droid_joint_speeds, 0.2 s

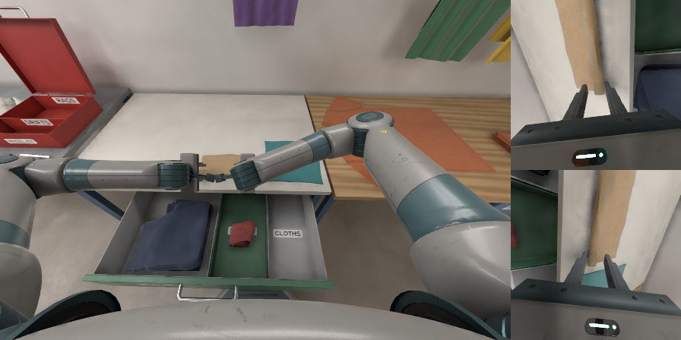R joints 78 12 -106 117 33 -94 22, 574 27 220, 64 0 -77, 77 0 64, 40. L joints 68 50 -96 132 24 -81 0, 576 221 219, 64 0 -77, -77 0 -64, 40. Torso joints 693. Base. Head 0 51. Camera 131 2 793, 62 0 -78, 0 -100 0

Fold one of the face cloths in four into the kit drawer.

[0.03, 0.02, 0.13, 0.05, 0.30, 0.00, -0.06, 0.67, 0.15, 0.02, -0.03, 0.07, 0.37, -0.03, -0.01, 0.67, 0.005, 0.000, 0.000, 0.00, 0.00, 0.00]
